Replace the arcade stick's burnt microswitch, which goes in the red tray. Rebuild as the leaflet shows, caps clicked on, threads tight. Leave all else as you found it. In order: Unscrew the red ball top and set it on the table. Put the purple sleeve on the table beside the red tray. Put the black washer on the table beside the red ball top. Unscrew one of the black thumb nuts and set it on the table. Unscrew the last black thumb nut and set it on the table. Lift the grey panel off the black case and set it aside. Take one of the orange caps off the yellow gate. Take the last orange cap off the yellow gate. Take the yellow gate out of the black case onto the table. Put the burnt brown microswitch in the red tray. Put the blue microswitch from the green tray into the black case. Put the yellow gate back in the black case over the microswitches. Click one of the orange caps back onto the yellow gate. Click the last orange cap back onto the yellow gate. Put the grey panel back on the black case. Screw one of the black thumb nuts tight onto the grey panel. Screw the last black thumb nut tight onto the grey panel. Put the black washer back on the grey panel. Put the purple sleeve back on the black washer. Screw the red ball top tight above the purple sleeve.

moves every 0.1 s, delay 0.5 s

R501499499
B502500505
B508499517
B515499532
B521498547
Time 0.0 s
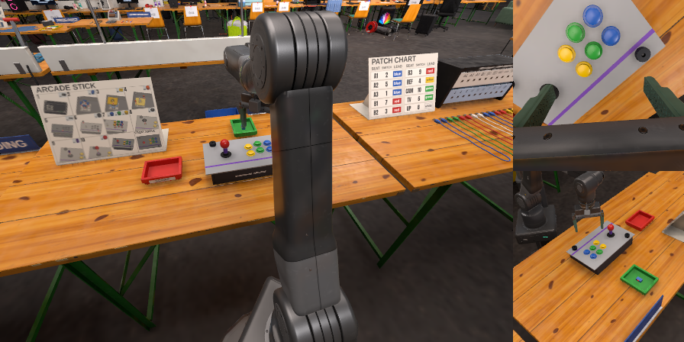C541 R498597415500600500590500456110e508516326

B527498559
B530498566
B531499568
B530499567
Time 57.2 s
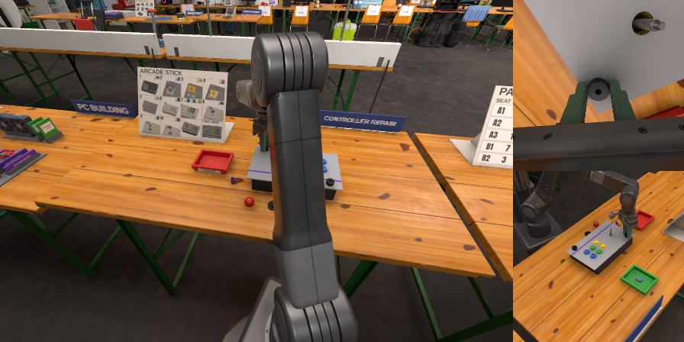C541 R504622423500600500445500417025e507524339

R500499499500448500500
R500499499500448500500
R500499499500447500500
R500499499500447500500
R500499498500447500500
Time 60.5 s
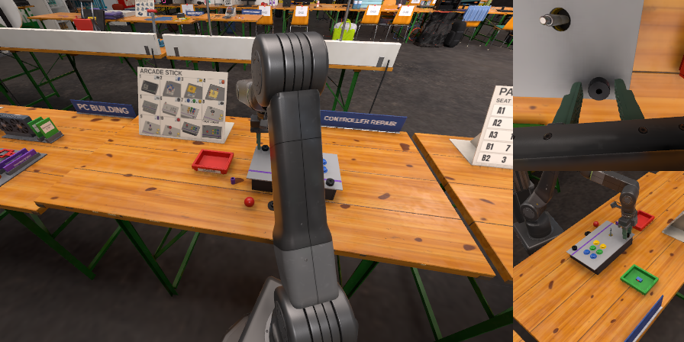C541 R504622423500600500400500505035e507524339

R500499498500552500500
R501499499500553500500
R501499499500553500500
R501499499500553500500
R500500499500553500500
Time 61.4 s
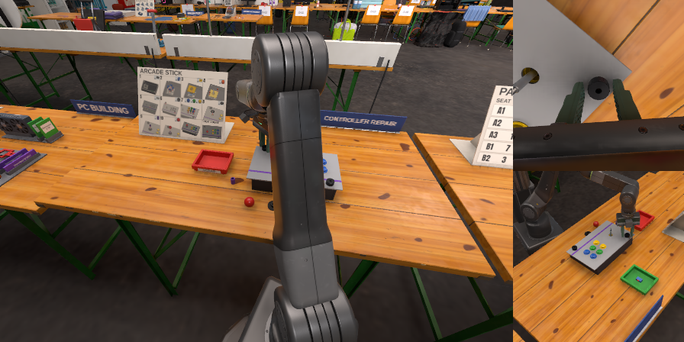C541 R504622423500600500462500593035e507524339

R500499499500552500500
R500499499501552500500
R500499498501553500500
R501499498500553501500
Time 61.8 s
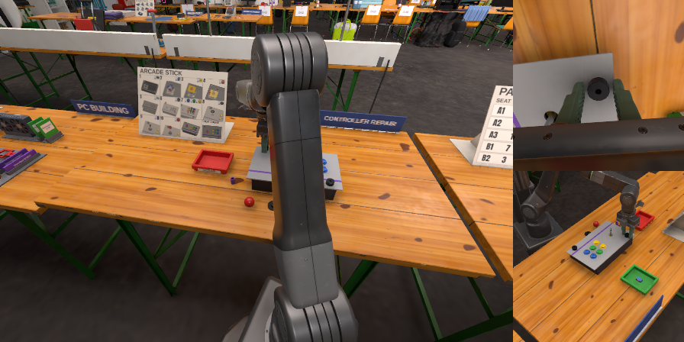C541 R504622423500600500540500592035e507524339

R501499499500553501500
R501499499500552500500
R500499499500552500500
R500499499500553500500
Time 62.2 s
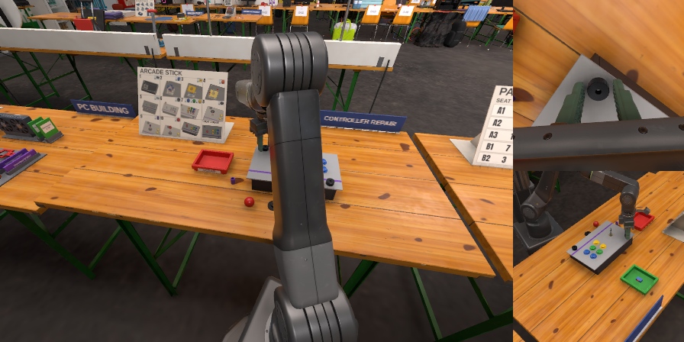C541 R504622423500600500594500535035e507524339

R500499499500553500500
R500499498500552500500
R500499498500552500500
R501499499500553500500
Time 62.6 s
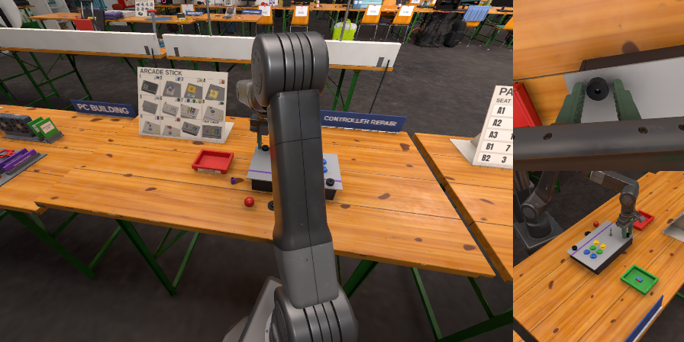C541 R504622423500600500591500458035e507524339

R501499499501553500500
R501499499501553500500
R500499499500549500480
R500499499500532500500
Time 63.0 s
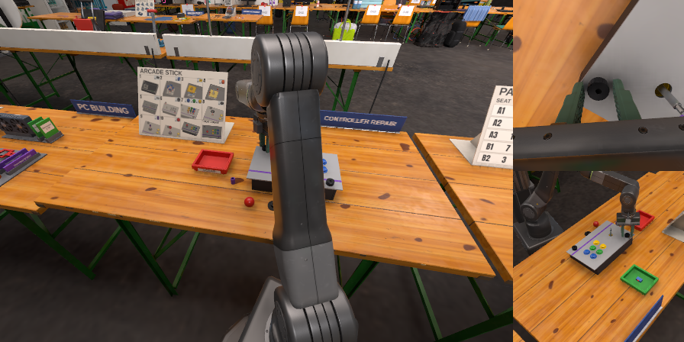C541 R504622423500600500533500405035e507524339

R500499499500513500500
hold
R501499498501501500500
hold
